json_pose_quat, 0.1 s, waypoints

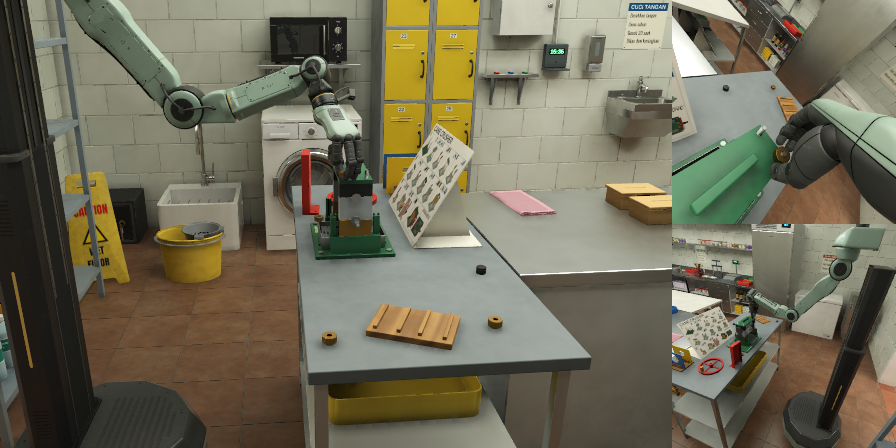R 722 -119 1079, 0 0 -100, 38 -92 0, 31, tips 19 31 149, 31 81 150, 8 81 150, -13 49 79. Base. Camera 600 -1578 1460, 6 94 -33, 100 -7 0
{"arm": {"position": [0.722, -0.119, 1.079], "rotation": [0.000, -0.981, -0.195, -0.001], "gripper": 0.031, "thumb": [0.019, 0.031, 0.149], "index": [0.031, 0.081, 0.150], "middle": [0.008, 0.081, 0.150], "ring": [-0.013, 0.049, 0.079]}, "base": [0.000, 0.000, 0.000]}

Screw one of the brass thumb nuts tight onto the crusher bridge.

{"arm": {"position": [0.722, -0.119, 1.080], "rotation": [-0.002, -0.981, -0.195, 0.000], "gripper": 0.030}}
